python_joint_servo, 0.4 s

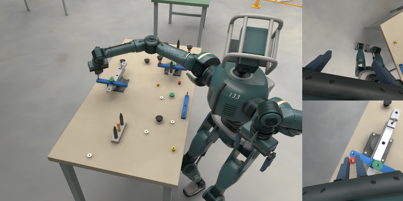R joints 113 64 -121 57 73 -87 -90, 469 -676 179, -8 -50 -86, -99 15 0, 17. L joints 3 123 30 120 -45 98 -139, 289 300 344, 0 0 -100, 0 -100 0, 110. Torso joints 405. Base. Camera 858 547 1065, -40 -63 -67, -85 53 1
right.servo_j([1.967, 1.118, -2.107, 0.997, 1.273, -1.514, -1.564])
right.gripper.move(0.017)
left.servo_j([0.059, 2.147, 0.517, 2.092, -0.782, 1.703, -2.425])
left.gripper.move(0.110)
torso.move(0.405)
base.move(0.000, 0.000, 0.000)

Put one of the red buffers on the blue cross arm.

right.servo_j([1.926, 1.114, -2.095, 0.910, 1.290, -1.462, -1.626])
right.gripper.move(0.000)
left.servo_j([0.059, 2.146, 0.517, 2.092, -0.782, 1.703, -2.425])
